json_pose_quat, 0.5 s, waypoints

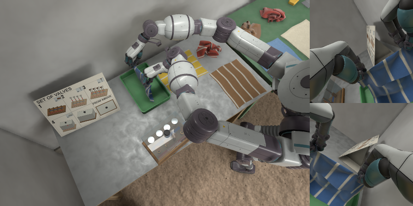R 1017 -153 196, 15 18 -97, 60 76 24, 0, tips 21 47 153, 26 66 155, 6 62 155. L 893 -44 198, 29 26 -92, -68 -62 -39, 0, tips 20 -49 154, 31 -64 156, 6 -62 154. Base. Camera 611 533 1268, 17 -39 -91, -96 -27 -6
{"right": {"position": [1.017, -0.153, 0.196], "rotation": [0.040, 0.328, 0.937, 0.113], "gripper": 0.000, "thumb": [0.021, 0.047, 0.153], "index": [0.026, 0.066, 0.155], "middle": [0.006, 0.062, 0.155]}, "left": {"position": [0.893, -0.044, 0.198], "rotation": [0.181, -0.896, 0.398, -0.080], "gripper": 0.000, "thumb": [0.020, -0.049, 0.154], "index": [0.031, -0.064, 0.156], "middle": [0.006, -0.062, 0.154]}, "base": [0.000, 0.000, 0.000]}

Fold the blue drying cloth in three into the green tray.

{"right": {"position": [1.024, -0.145, 0.185], "thumb": [0.025, 0.078, 0.140], "index": [0.029, 0.045, 0.145], "middle": [0.007, 0.051, 0.149]}, "left": {"position": [0.902, -0.035, 0.187], "thumb": [0.025, -0.080, 0.140], "index": [0.028, -0.041, 0.145], "middle": [0.007, -0.053, 0.149]}}
